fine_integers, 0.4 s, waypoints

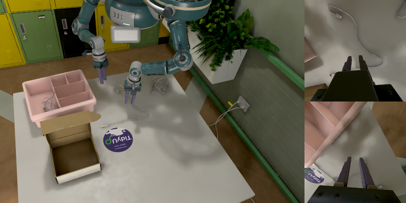R 195 -80 842, 5 13 -99, -100 -3 -5, 25. L 250 109 812, 4 -11 -99, -50 86 -11, 22. Camera 1058 471 1762, -66 -19 -72, -38 92 10
19463,-8001,84206,-21694,20905,858,2519,25011,10867,81237,-8128,30151,-1768,2216

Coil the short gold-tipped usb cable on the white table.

19493,-2260,83453,-21702,21491,805,2519,29741,10732,81135,1436,30718,-1455,2216
